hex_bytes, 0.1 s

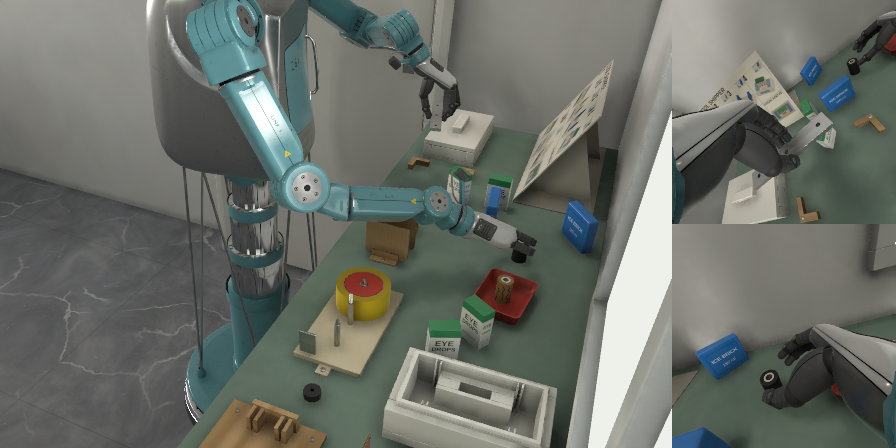R 398 779 1119, 62 57 54, 66 0 -75, 53, tips 15 13 125, 23 81 126, 6 80 126. L 256 638 1440, 0 100 0, -98 0 17, 21, tips 15 -29 124, 21 -65 126, 4 -66 125. Base. Camera 846, 1 56 83, 100 -2 0

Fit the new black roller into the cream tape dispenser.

7E67FC8658008008008917FD8118008007E38008007E1800800800800800800800EE3800800800800800800800800800800800800
